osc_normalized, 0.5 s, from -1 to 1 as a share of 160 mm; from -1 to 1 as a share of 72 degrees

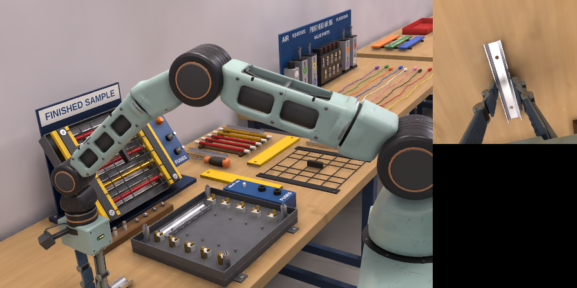R 656 11 27, 0 0 -100, 95 -30 0, 33. Base. Camera 43 809 714, 34 -87 -36, -94 -33 -8

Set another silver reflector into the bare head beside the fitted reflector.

[-0.037, -0.102, 0.179, 0.000, 0.000, 0.000, 0.60, 0.000, 0.000, 0.000]
